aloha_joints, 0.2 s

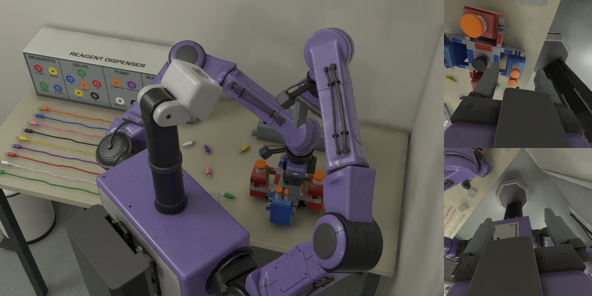R joints 165 30 66 87 32 -148 115, 332 -130 561, 0 0 -100, 0 -100 0, 94. L joints 115 20 67 102 -44 -86 47, 444 17 175, 0 0 -100, -80 -61 0, 67. Torso joints 749. Base. Camera -333 -680 1414, 42 55 -72, 78 -63 -2
[2.010, 0.340, 1.168, 1.776, -0.761, -1.509, 0.812, 0.71, 2.874, 0.526, 1.154, 1.511, 0.553, -2.581, 2.013, 1.00, 0.749, 0.000, 0.000, 0.000]

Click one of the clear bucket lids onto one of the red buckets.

[1.953, 0.101, 1.197, 1.441, -0.675, -1.571, 0.816, 0.87, 2.873, 0.528, 1.156, 1.514, 0.550, -2.577, 2.013, 1.00, 0.750, 0.000, 0.000, 0.000]
